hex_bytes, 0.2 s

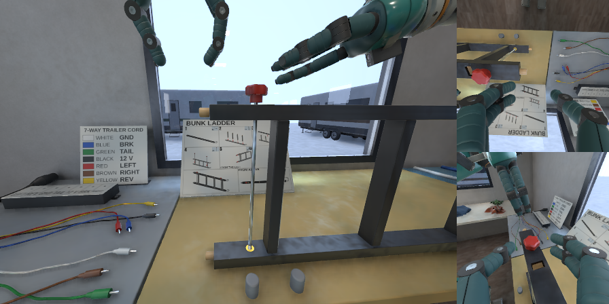R 88 -71 254, -91 36 19, 19 -3 98, 55, tips 0 -37 145, 12 36 146, -12 36 146. L -64 -85 250, 0 97 24, -100 2 -7, 56, tips 0 37 146, 12 -35 146, -12 -36 146. Base. Head 0 14. Camera 295, 0 24 97, 100 0 0

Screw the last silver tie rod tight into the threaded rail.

79685E6EB7FF66E7768DB8008008008008008008008008007FB74B7FA7FC8656DFA1D8007DE80080081C806800822806800800800800800
